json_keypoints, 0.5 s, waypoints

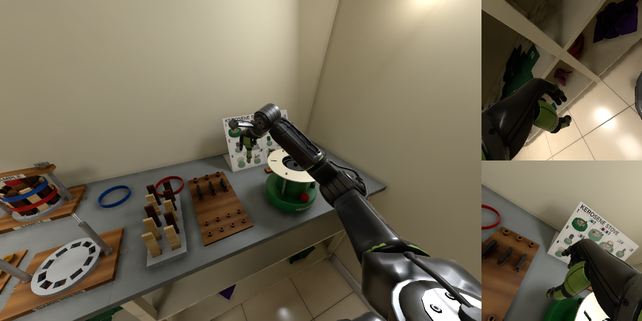R 627 -264 1077, 4 8 -100, 100 -7 3, 56, tips 15 -2 124, 16 94 127, 6 44 74, -10 40 67, -22 39 60. L 220 324 511, -13 20 -97, -99 6 14, 30, tips 15 -24 124, 23 -69 125, 6 -69 125, -10 -40 66, -21 -39 59. Base. Head -22 35. Camera 103 -33 1440, 76 -31 -57, -38 -93 0
{"right": {"points": [622.8, -273.3, 1196.9, 589.2, -261.0, 1076.2, 665.0, -266.1, 1078.5], "thumb": [15.2, -2.2, 124.4], "index": [15.5, 93.9, 127.1], "middle": [6.0, 43.8, 74.2], "ring": [-10.3, 40.0, 66.5], "little": [-21.6, 39.0, 59.7]}, "left": {"points": [235.3, 300.3, 627.9, 195.4, 325.6, 514.8, 245.0, 322.8, 507.8], "thumb": [14.9, -24.1, 124.3], "index": [23.3, -69.1, 125.1], "middle": [6.0, -69.5, 125.1], "ring": [-9.8, -40.3, 65.9], "little": [-21.0, -38.9, 59.4]}, "base": [0.0, 0.0, 0.000], "head": [-0.385, 0.610]}

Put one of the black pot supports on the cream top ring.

{"right": {"points": [674.4, -180.5, 1073.1, 637.7, -179.1, 952.7, 713.7, -177.9, 953.6], "thumb": [15.3, -1.7, 124.3], "index": [15.5, 98.4, 125.4], "middle": [6.0, 43.8, 74.8], "ring": [-10.3, 40.0, 65.5], "little": [-20.6, 39.1, 59.7]}, "left": {"points": [235.2, 300.3, 627.8, 195.1, 325.6, 514.7, 245.1, 322.8, 507.6], "index": [23.3, -69.6, 125.1], "middle": [5.9, -69.5, 125.2], "ring": [-9.8, -40.2, 65.9], "little": [-20.7, -39.0, 59.5]}}
